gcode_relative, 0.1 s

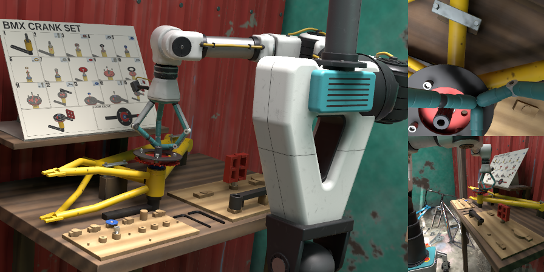R 583 -63 126, 0 -1 -100, 2 -100 1, 3, tips 0 -6 166, 8 3 167, -7 5 167. Base. Camera -675 800 531, 76 -61 -22, -60 -79 11

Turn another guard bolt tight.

G91 G1 X0.2 Y-0.2 Z0.9 A-0.1 B-0.2 C12.7 S6.4
M100 (index) 1.1 0.0 0.0
M100 (middle) -1.0 -0.1 0.1
